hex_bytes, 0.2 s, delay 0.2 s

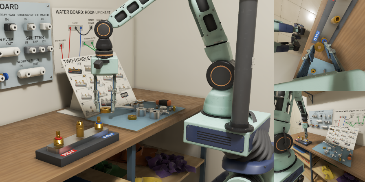R -115 329 1248, 1 100 0, -100 1 -9, 40. Base. Camera 467, 0 21 98, 100 -1 0

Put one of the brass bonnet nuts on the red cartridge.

932A0B7CE7FA804490C80800800800
